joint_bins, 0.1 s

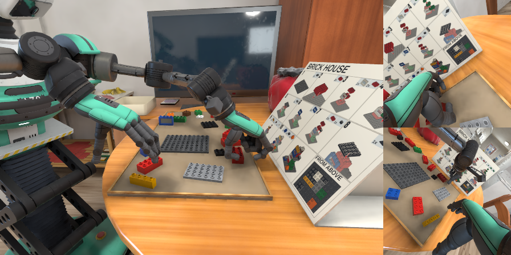R joints 106 45 -88 121 -114 65 -133, 500 -26 99, 0 0 -100, 82 57 0, 96, tips 15 -12 123, 21 106 124, 4 106 125, -13 107 122, -28 104 102. L joints 94 28 -80 72 44 -76 68, 717 160 35, 1 2 -100, -93 -36 -1, 21, tips 16 -22 106, 17 -72 108, 6 -44 74, -10 -40 66, -22 -39 59. Torso joints 137. Base. Camera 778 -288 287, -40 85 -34, 91 42 -3

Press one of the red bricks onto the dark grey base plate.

128 128 128 128 128 128 128 255 128 128 128 128 128 128 128 128 128 128 128 128 128 128 128 128 132 128 132 129 128 127 55 128 128 128 128 128 128 128 128 128 128 128 128 128 128 128 128 128 128 128
